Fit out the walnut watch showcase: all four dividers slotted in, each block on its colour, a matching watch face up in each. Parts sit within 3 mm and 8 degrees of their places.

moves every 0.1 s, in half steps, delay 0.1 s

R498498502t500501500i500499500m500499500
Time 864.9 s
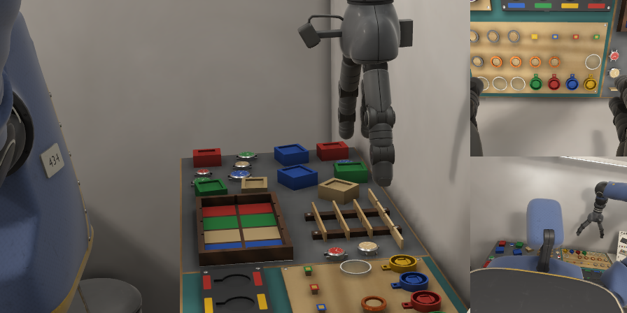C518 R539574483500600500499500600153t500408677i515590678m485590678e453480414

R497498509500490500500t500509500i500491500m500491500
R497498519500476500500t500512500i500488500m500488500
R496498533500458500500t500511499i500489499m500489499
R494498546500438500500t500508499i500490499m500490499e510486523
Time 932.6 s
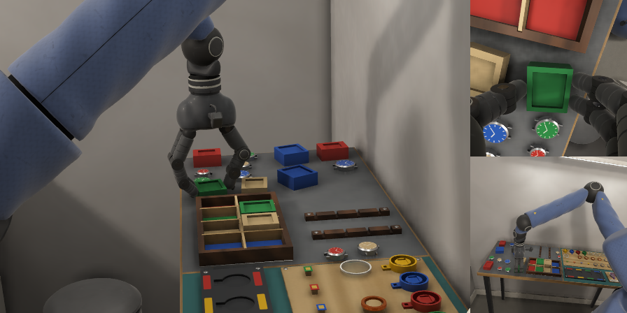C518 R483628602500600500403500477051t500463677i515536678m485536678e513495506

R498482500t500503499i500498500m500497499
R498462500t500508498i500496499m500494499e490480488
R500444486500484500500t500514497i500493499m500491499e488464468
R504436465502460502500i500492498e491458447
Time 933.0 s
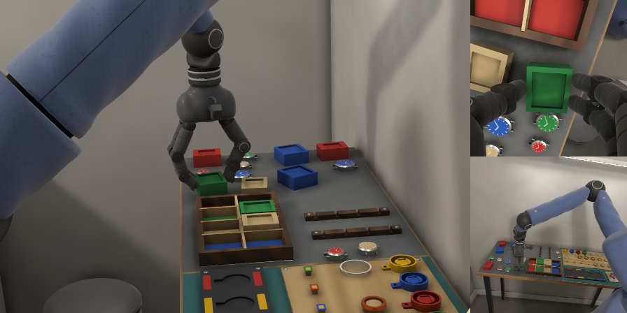C518 R483621601500600500404500472049t500464676i515535678m485535678e511490503

R507450446502440502500i500491498m500490498e499460433
R509474435502428502500e504470432
R508490432502422502500e506478432
R508494432504420501500e508482430
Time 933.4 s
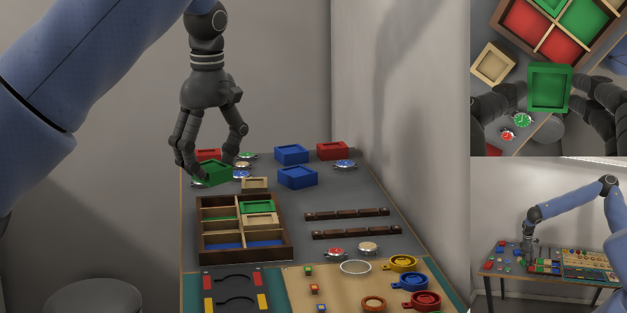C518 R485614589498600502425500434048t500464676i515535678m485535678e511483491

R508498432504420499500e508484432
R508500432504422499500e507488434
R505504438502428500500e508492440
R507506446502438500500e510498450
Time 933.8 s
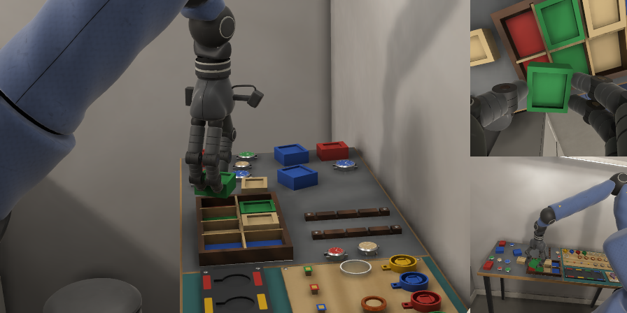C518 R487614574497600504476503403048t500464676i515535678m485535678e512479475

R504512463502456500500e510502466
R502516475502472500500
R500510488500486500500
hold
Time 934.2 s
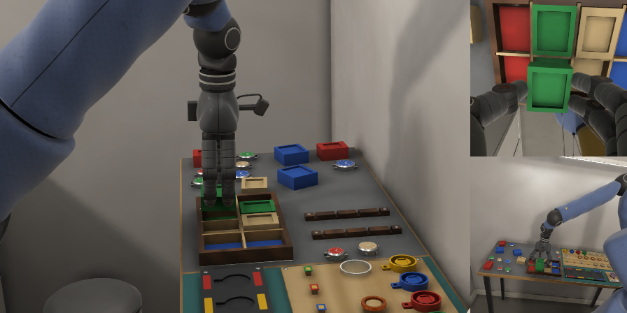C518 R488618566496600505506505400048t500464676i515535678m485535678e514479467

R498498500
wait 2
R498500500
R496506503498498498500
R497508505
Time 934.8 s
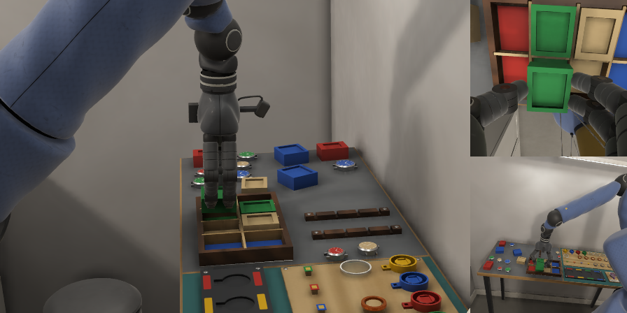C518 R488618566496600504506504400048t500464676i515535678m485535678e514480468

R498508502
R498510500e519520503
R500506498e526528499
R501502496e526528496
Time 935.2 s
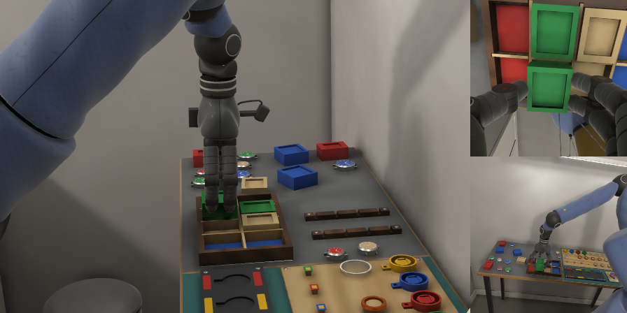C518 R488620567496600503507503400048t500464676i515535678m485535678e515481469

R500502498500500498500e516518501
R498506500497500496500
R494508503
R494508503497500496500
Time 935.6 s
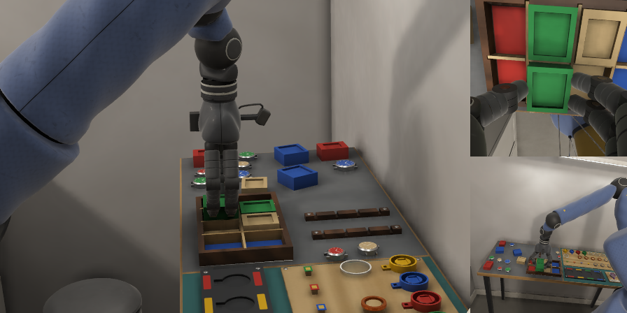C518 R489622566497600502507502400048t500464676i515535678m485535678e518484470

R496508501497500496500t500506499i500495499m500494499
R498508500t500501500i500499500m500499500
R498506500498500498500t500499500i500501500m500501500
Rt500498500i500503500m500503500
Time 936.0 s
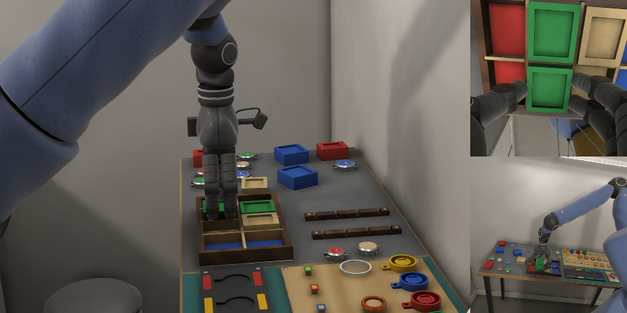C518 R489625567499600500507501400050t500463677i515536678m485535678e518485474

Rt500497500i500503500m500503500
hold
hold
R498476500
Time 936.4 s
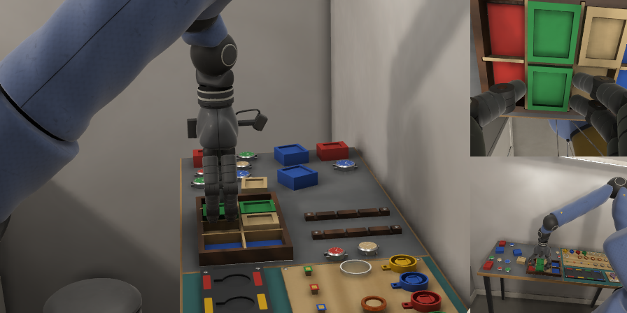C518 R488625567499600500507500400055t500461677i515538678m485538678e518485475

R497456507500496500500t500496500i500504500m500504500
R491452542500478500500t500493500i500507500m500507500e475478519
R488464581500458500500e462480561
R486478608500446498500e459488590
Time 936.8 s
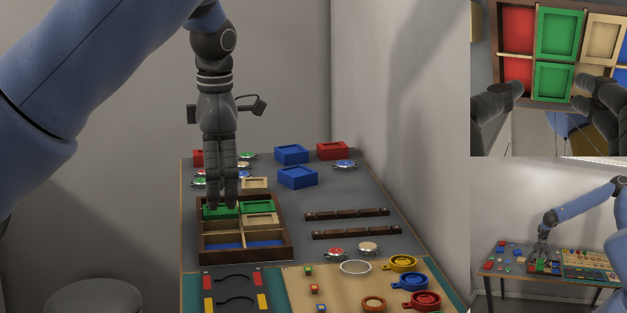C518 R488618570499600500514500401063t500457677i515542678m485542678e515481475

R486490616502442498500e460496598
R484496617502440500500e457500601
R486498616502440500500e452504600
R486498616502440500500e448508598
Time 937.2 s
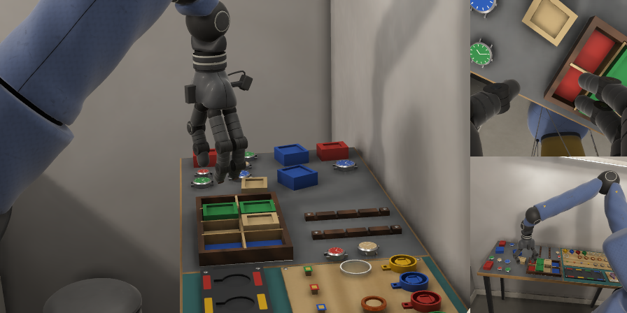C518 R485615595500600499554500416069t500454677i515545678m485545678e504479496

R484498618502438500500e444510597
R486498618502440500500e440512596
R484498618504440499500
R486502616504440499500
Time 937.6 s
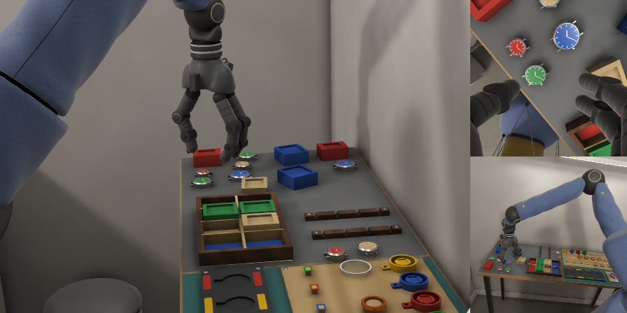C518 R483615621499600499586500449069t500454677i515545678m485545678e490480518

R485504614504440499500e457546591
R488510604502446500500e482564582
R490518585502456500500e480558572
R493524556504472497500e480538550
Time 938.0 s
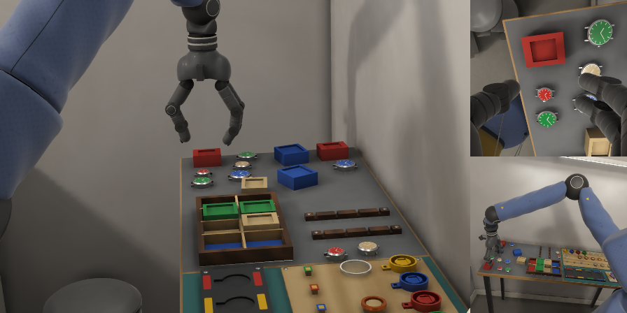C518 R480616645499600499600501491069t500453677i515545678m485545678e480489538

R495522527504486497500
R497512509502494500500
hold
hold
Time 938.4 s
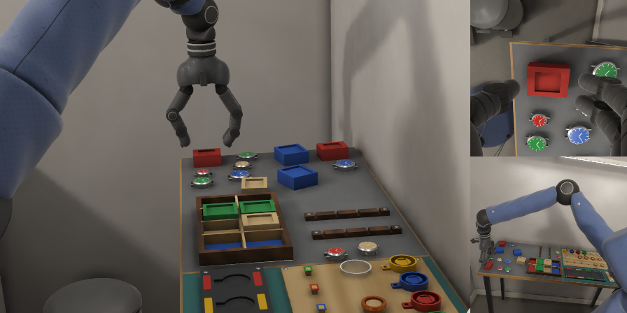C518 R479621654500600500600500506069t500453677i515545678m485545678e477494545

hold
hold
R498510500
R496522499
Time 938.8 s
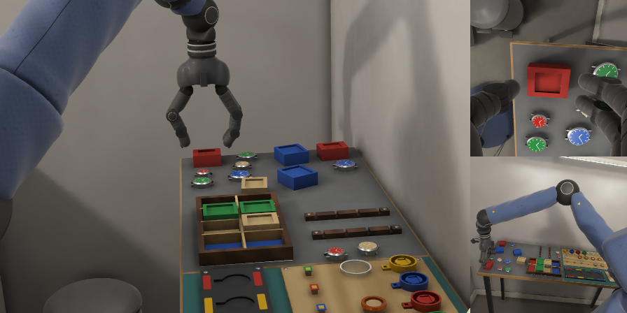C518 R479621654500600500600500506069t500453677i515545678m485545678e477494545

R496526499
R498520500t500504500i500496500m500496500
R498514498t500505500i500495500m500495500e512520508
R498508498t500505500i500495500m500495500e515520505
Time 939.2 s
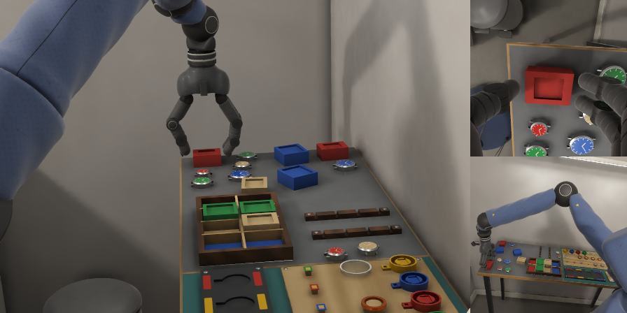C518 R479626654500600500600500506068t500454677i515545678m485545678e478497547

Rt500505500i500495500m500495500e511514504
R500498500t500505500i500495500m500495500
Rt500501500i500495500m500495500
Rt500503499i500498499m500498499
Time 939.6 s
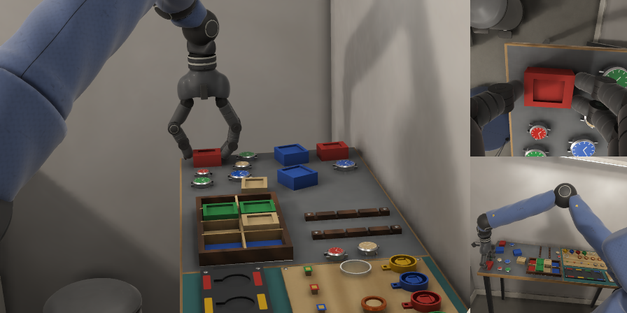C518 R479627654500600500600500506057t500459677i515539678m485539679e480499547

R498494498t500508498i500495499m500495499
R498476498t500514497i500493498m500492498
R499454494i500492498m500491498
R503436471i500490498m500490498
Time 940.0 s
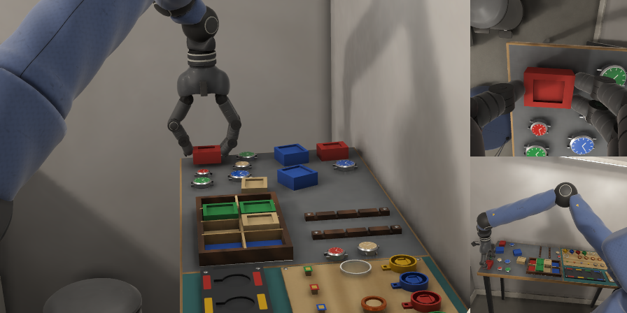C518 R479624654500600500600500506056t500461676i515539678m485538678e480498546

R506432440
R509448409502500502500
R511474388
R513490378501500504500
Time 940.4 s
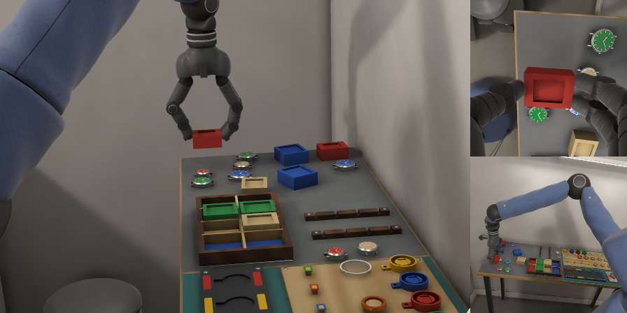C518 R481612635500600502600500506055t500461676i515538678m485538678e487484527

R513496378
R513500378500500502500
R511498378500500502500
R511500378499500504500
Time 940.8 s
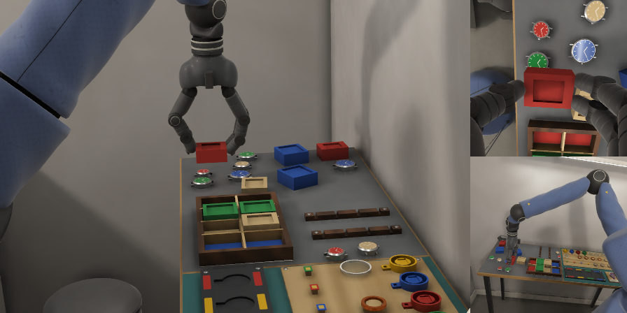C518 R484612612498600504600502506055t500461676i515538678m485538678e497480510

R512502382
R512510392498500502500e535494411
R509516409500500502500e528498426
R505520438e525508455
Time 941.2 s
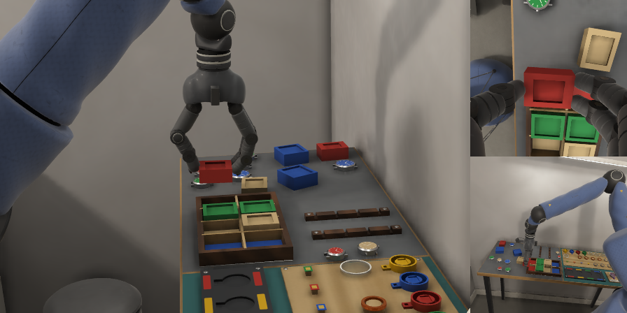C518 R487614587496600505600503506055t500461676i515538678m485538678e506477487

R500522467e519512482
R500514488
R497504496
hold
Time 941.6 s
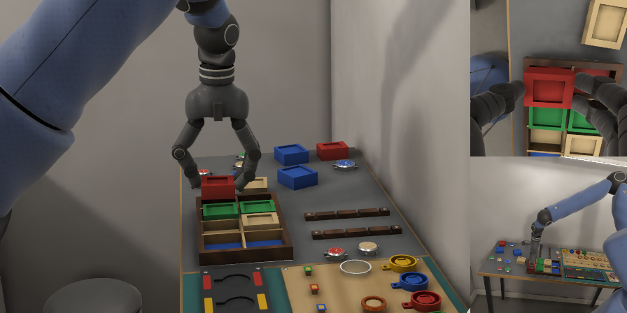C518 R487618580496600504600504506055t500461676i515538678m485538678e510478480

hold
hold
R498502502
R496508503500498500500
R496510501
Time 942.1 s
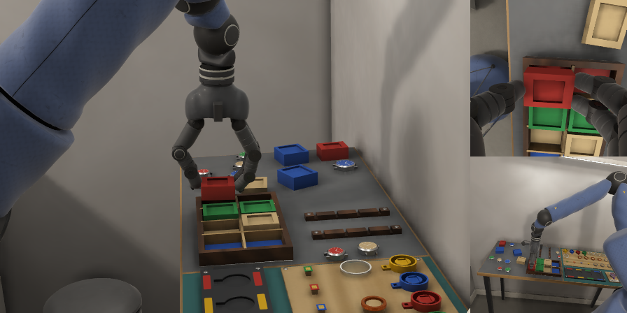C518 R487618581496600504600504506055t500461676i515538678m485538678e510478481

R496508499
R498508500
R500504498
R502502498
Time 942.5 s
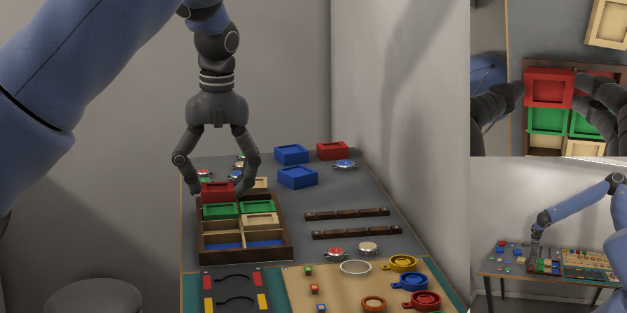C518 R487621580496600504600504507055t500461676i515538678m485538678e511480482

R500502498498500498500
R498506500
R496508503497500496500
R496508503497500496500t500510498i500492499m500492499
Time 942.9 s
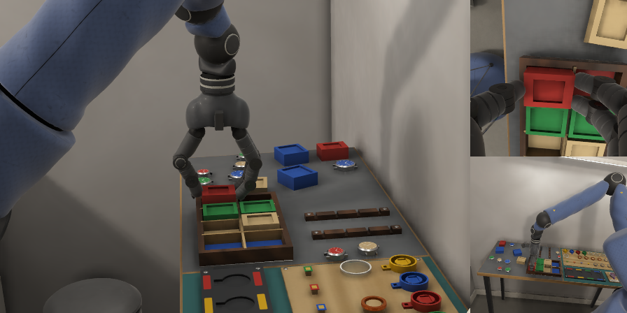C518 R488622580496600503600503507055t500461676i515538678m485538678e511480483

R496506503t500504499i500497499m500497499
R496506501500500498500t500499500i500501500m500501500
Rt500498500i500502500m500502500
R496500501498500498500t500497500i500503500m500503500
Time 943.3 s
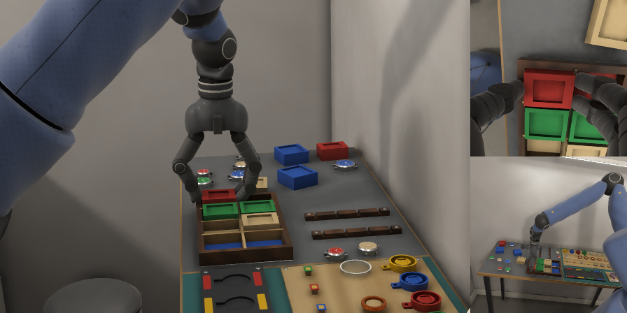C518 R487624580498600502600502507058t500459676i515540678m485539678e510480486

hold
Rm500502500
R498498498t500499500
R498496498
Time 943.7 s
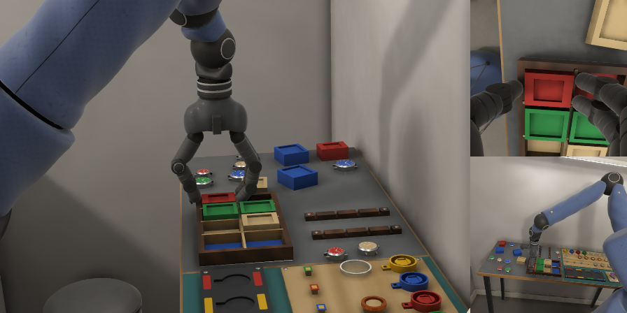C518 R487624580499600501600501507062t500457676i515542678m485542678e509480487

R500480502
R504460510t500502500i500498500m500498500
R525460538500504498500e486490513
R551474572500510498500t500501500i500499500e486504545
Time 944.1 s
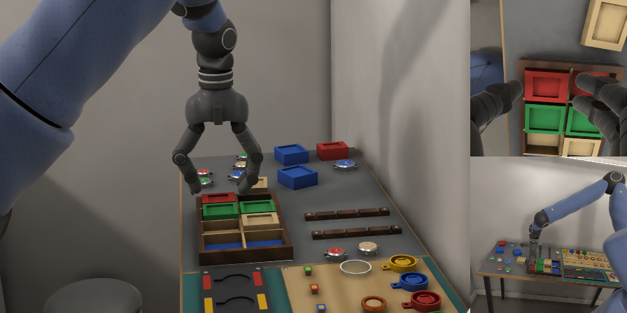C518 R489619582499600501600501507062t500457676i515541678m485541678e508478485

R562492589498512498500t500503500i500498500m500498500e491520565
R559504583500510498500t500501500i500499500m500499500e496528568
R543512560500508498500
R525516536t500499500
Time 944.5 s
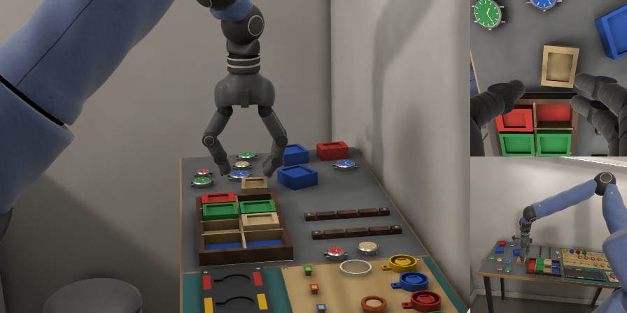C518 R502619600499600500600501499058t500459676i515540678m485540678e506481497

R509512517502502498500
hold
hold
hold
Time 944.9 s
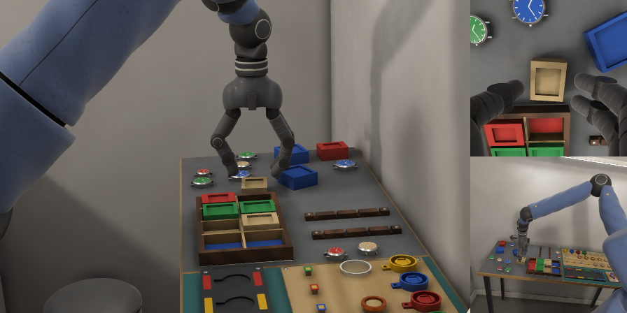C518 R504621603500600500600500497059t500459676i515540678m485540678e506484502

hold
R498512500
R496524501e522528508
R496526501e532538507
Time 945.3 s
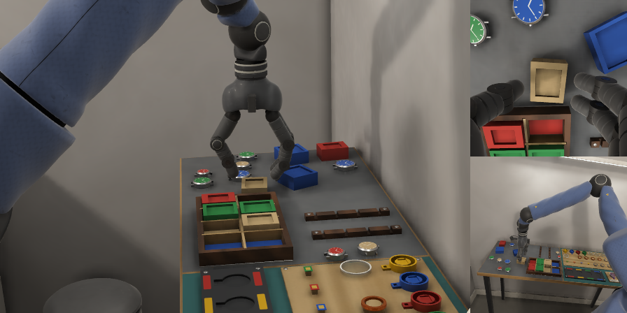C518 R504623603500600500600500497059t500459676i515540678m485540678e506484502

R498522500t500504500i500496500m500496500e529534505
R498514500m500495500e517522505
R496506501t500505500i500495500m500495500
R496500501t500505500i500496500m500495500
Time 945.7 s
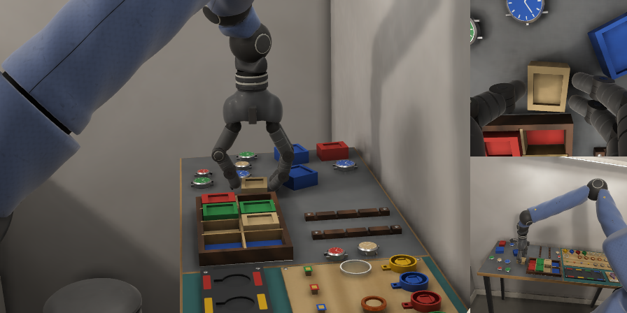C518 R504627603500600500600500497052t500462676i515537678m485536678e511490503

Rt500505500i500495500m500495500
Rt500505500i500496500m500495500
Rt500501500i500499500m500498500
R498494500t500506498i500496499m500495498
R498476500t500511497i500493498m500492498
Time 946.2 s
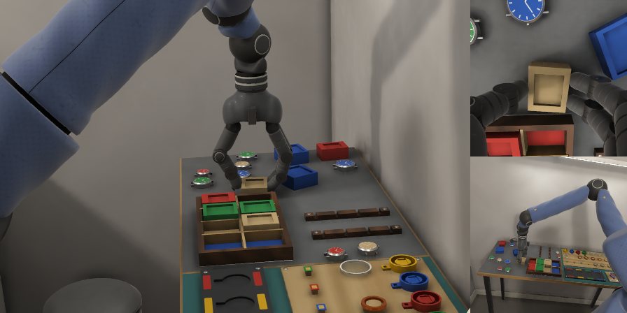C518 R504627603500600500600500497046t500465677i515534678m485533679e511490503

R495456495500504500500t500512497i500492498m500491498
R489438471500524500500t500512497i500491498m500490498
R483434446500546500500
R476452421500564502500
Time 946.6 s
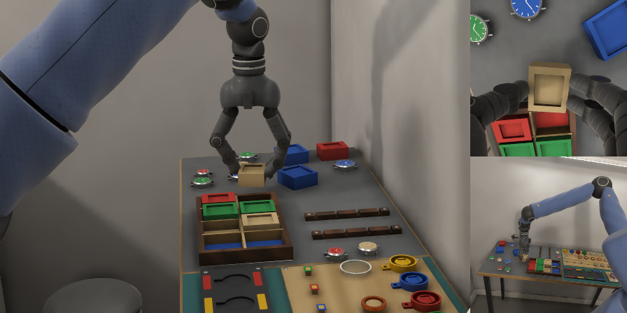C518 R503618599500600500599500485044t500466676i515533678m485533678e511487498

R471478406501578504500e541506408
R471492402501582504500e543514407
R469496402499584504500e541518410
R466500400499584506500e535522411
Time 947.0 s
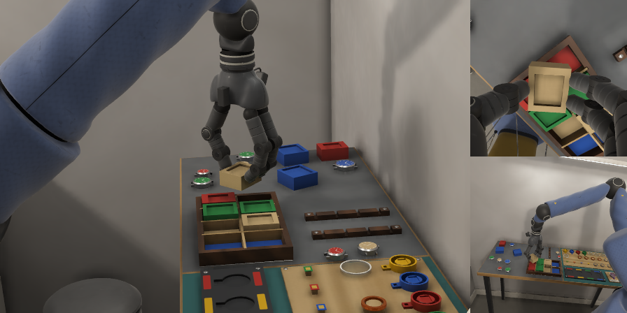C518 R497613579499600503574503433044t500466676i515533678m485532678e518486477

R467504402497582507500e533524409
R472508409497574507500e529526420
R475512425497562505500e525524435
R481518447497544505500e519522458
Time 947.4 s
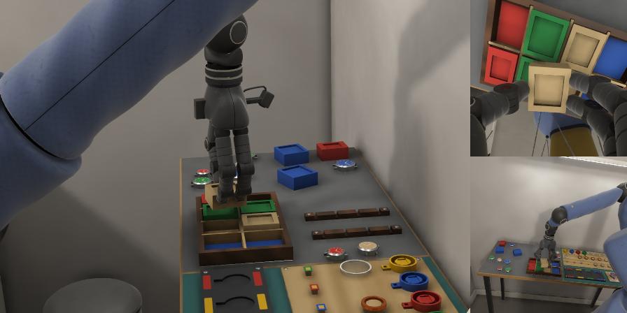C518 R491614558497600505524505403044t500466676i515533678m485532678e524490458

R489520470498528502500
R494512487
R495502497498502500500
R498498500
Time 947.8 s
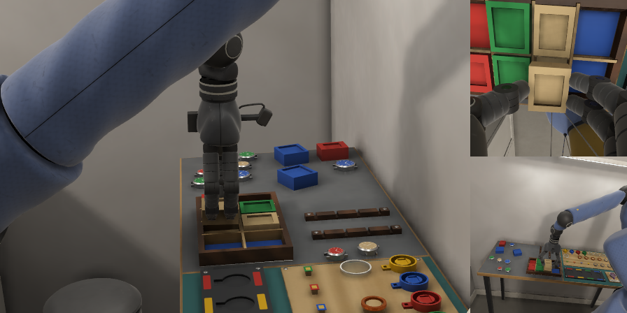C518 R489618552496600505507505400044t500466676i515533678m485532678e527493452

R498498500
hold
R498502500
R498506500
R500510500
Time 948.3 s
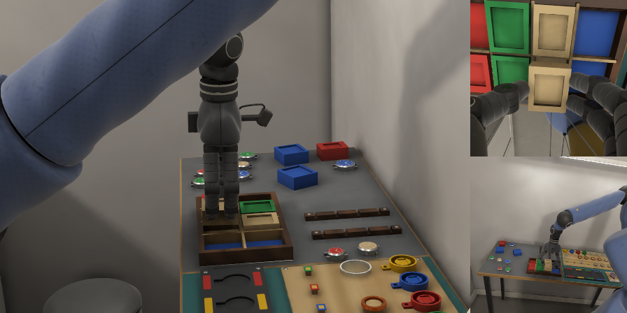C518 R489618552496600504507505400044t500466676i515533678m485532678e527494452

R500510502
R498508500
R498504498
R501502496
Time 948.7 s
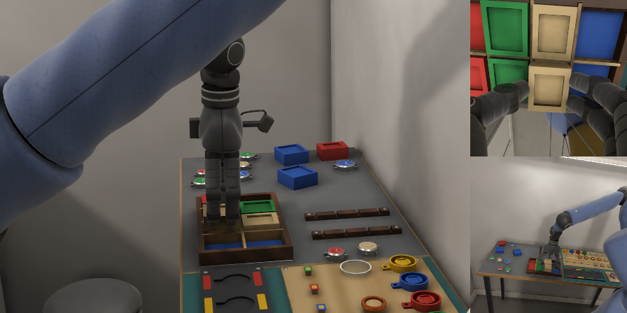C518 R489621552496600504507504400044t500466676i515533678m485532678e528495453

R502502498
R498502500497500496500
R494504503495500495500
R494506503
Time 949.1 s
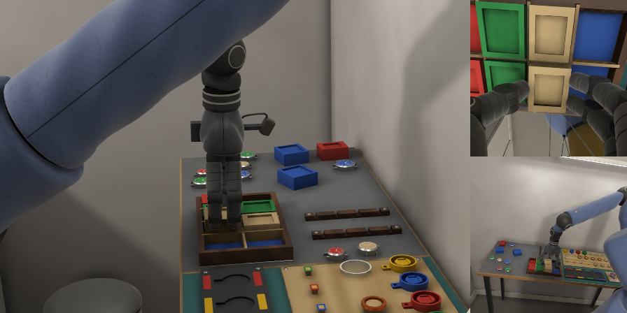C518 R490622552497600504507504400044t500466676i515533678m485532678e528495454

R496504503498500498500
R498500500500500498500
hold
hold
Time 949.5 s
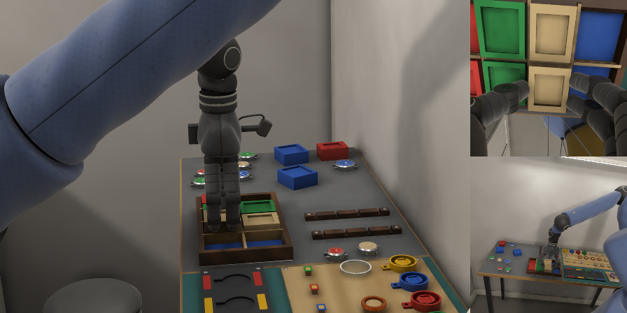C518 R490623552499600502507502400044t500466676i515533678m485532678e528494457

Rt500511497i500492498m500491498
Rt500505499i500497499m500496499
Rt500499500i500501500m500501500
Rt500498500i500502500m500502500
Rt500497500i500503500m500503500
hold
Rt500498500
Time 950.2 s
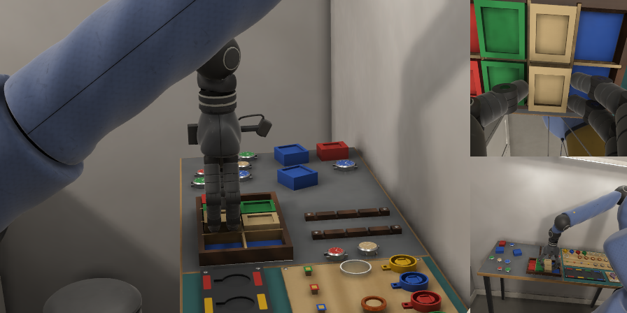C518 R490623552499600502507502400049t500464676i515535678m485535678e528495457

Rt500498500
hold
hold
R498478500t500499500
R501460508500498500500t500494500i500504500m500505500e486482490
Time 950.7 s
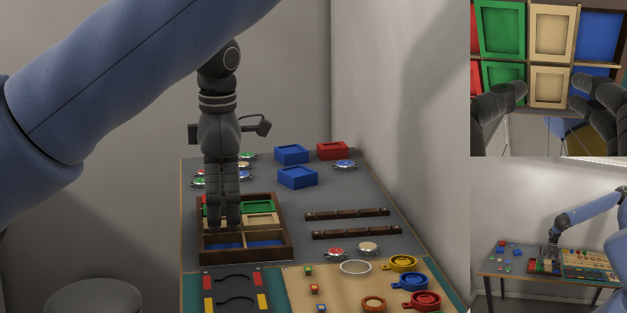C518 R490623552499600502507502400052t500462676i515537678m485536678e528494457

R519462541500492500500t500491500i500508500m500509500e483480519
R540474576498484498500i500508500
R549488597498482498500
R552494603500480498500
